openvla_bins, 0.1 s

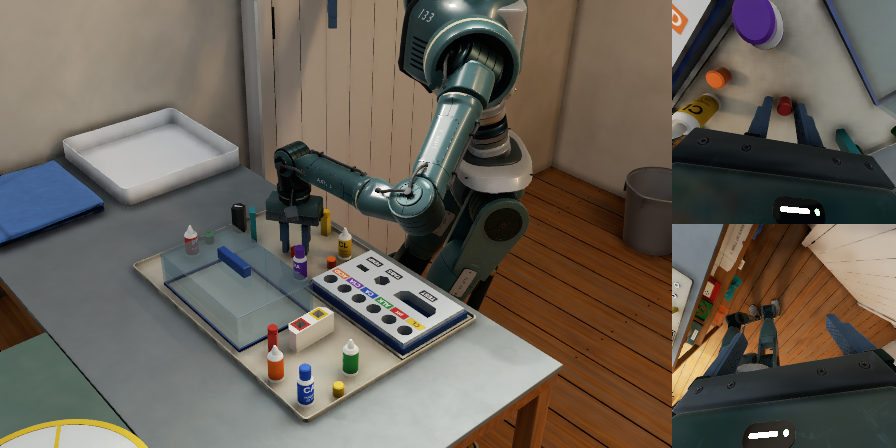R -10 -516 2038, 0 85 53, -3 -53 85, 110. L -85 50 1738, 0 85 52, -97 -13 21, 32. Base. Camera 985, 0 -85 -53

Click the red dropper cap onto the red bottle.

128 128 128 128 128 128 255 128 128 128 128 128 128 73 128 128 128
